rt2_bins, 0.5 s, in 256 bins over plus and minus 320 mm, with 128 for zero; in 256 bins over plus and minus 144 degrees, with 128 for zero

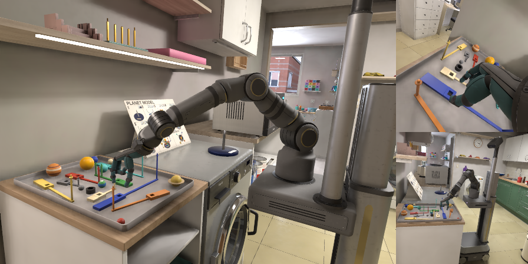R 498 431 58, 0 24 -97, 100 -1 0, 25, tips 13 13 104, 13 65 105, 6 37 62. Base. Camera -21 922 348, 46 -87 -18, -88 -48 5

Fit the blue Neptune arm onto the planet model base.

0 128 128 122 128 128 128 171 128 128 128 128 128 128 128 128 128 128 128 128
